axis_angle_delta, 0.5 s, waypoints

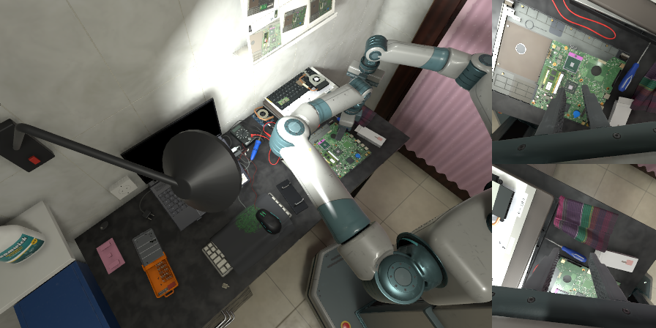R 698 -220 147, 0 1 -100, -87 -49 0, 56. L 584 -66 122, 0 1 -100, 68 -73 0, 30. Base. Camera 140 539 1131, 44 -17 -88, -45 -89 -5

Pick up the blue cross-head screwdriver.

right position: 0.0 0.1 0.1; rotation: 0.46 0.87 0.16 0.2
left position: 0.0 0.1 0.0; rotation: -0.99 0.05 -0.13 0.4
base: 2.7 -7.5 12.4
